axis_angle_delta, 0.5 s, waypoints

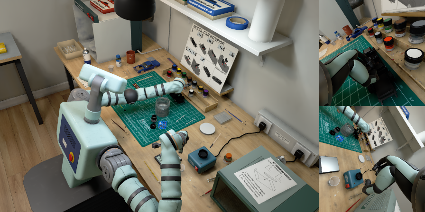R 398 -302 1025, 28 -6 -96, 81 55 21, 20, tips 14 17 91, 14 62 91, 5 36 62. L 758 199 814, 34 -4 -94, -6 -100 2, 1, tips 15 -28 91, 16 -47 92, 6 -37 53. Base. Camera -123 -836 1889, 44 61 -66, 83 -56 3

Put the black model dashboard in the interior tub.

right position: 0.0 -0.1 0.0; rotation: 0.13 0.99 -0.03 0.6; gripper: 2.1; thumb: 0.0 0.0 0.0; index: 0.0 0.0 0.1; middle: 0.0 0.0 0.0
left position: 0.0 0.0 -0.2; rotation: -0.47 -0.85 0.24 0.1; gripper: 0.0; thumb: -0.1 -0.7 -0.3; index: 0.1 0.6 -0.4; middle: 0.0 0.0 0.1
base: 0.0 0.0 0.0
